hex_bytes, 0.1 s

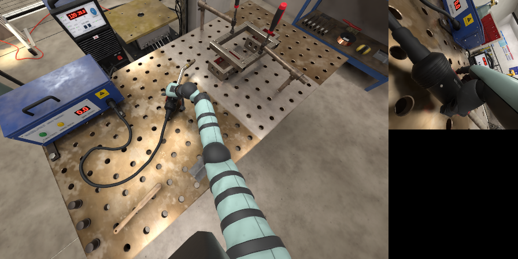R -116 668 479, 9 90 42, -96 -4 28, 71, tips 21 19 127, 28 126 114, 5 84 130, -14 87 125, -38 95 107. Camera 718, 0 93 36, 100 0 0

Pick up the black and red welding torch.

7C67C178182C7CB8256BF800800800800800800800800800800800800800800800
